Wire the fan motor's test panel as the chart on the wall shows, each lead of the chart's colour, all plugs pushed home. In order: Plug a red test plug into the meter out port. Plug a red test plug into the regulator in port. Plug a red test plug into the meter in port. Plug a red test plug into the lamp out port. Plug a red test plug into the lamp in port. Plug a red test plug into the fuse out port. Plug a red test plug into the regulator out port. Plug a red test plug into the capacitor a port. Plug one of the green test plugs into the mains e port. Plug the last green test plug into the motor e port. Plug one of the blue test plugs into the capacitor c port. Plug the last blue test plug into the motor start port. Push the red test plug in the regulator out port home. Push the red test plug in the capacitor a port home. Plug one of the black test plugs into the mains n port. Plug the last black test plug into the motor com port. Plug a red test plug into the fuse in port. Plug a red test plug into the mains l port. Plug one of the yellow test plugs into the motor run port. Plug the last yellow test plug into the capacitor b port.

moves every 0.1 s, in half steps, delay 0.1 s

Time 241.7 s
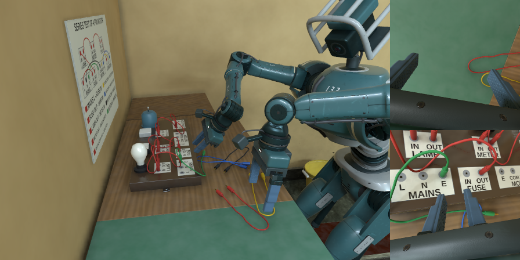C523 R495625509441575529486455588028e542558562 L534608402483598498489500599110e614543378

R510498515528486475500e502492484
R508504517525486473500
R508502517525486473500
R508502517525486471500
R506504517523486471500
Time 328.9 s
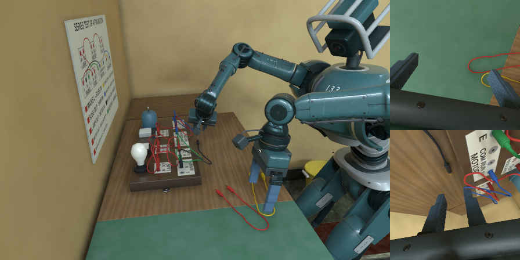C523 R499625555486571569401483498028e545552572 L534608402482598498489500599110e614542378

R500538504508488477500
R500526502505492487500
hold
hold
hold
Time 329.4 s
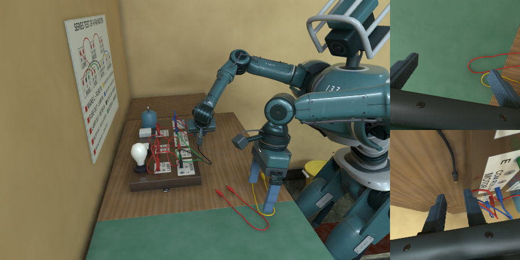C523 R499632556491569572401500487028e543557569 L534608402482598498489500599110e614542378

R496516521500490500500e500510524
R492532541500480500500e503518546
R491542549500476500500e504532560
R492540543500476500500e506540562
R493538533500482500500e505542550
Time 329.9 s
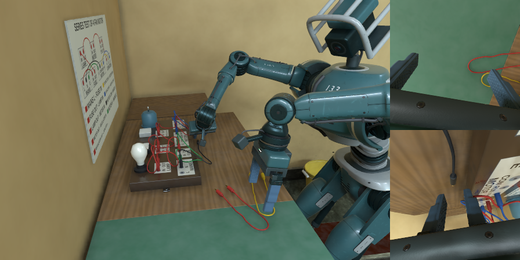C523 R498638562483569570403500477028e543561577 L534608402482598498489500599110e614542378

R494536523500490502500
R497532512
R499524506
R498514502
hold
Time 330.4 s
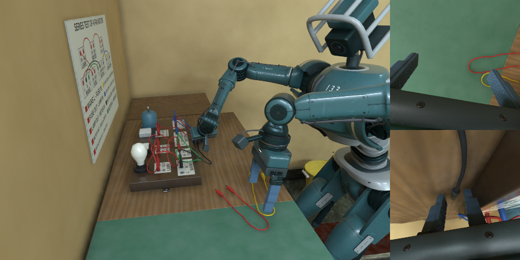C523 R497646568477569568405500468028e544568584 L534608402482598498489500599110e614542378

R500504500
R500504500500500498472
hold
hold
R498504500498500502500
